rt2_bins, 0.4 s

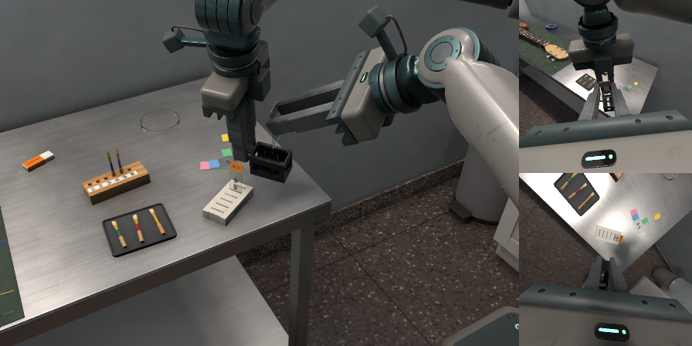R 602 -403 174, -11 -13 -98, -77 -62 17, 17. L 571 -337 260, 43 -73 -53, -77 -60 21, 26. Camera 889 207 678, -35 -69 -64, -88 47 -2

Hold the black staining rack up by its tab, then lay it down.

0 128 128 128 128 128 128 233 131 123 120 128 128 128 207
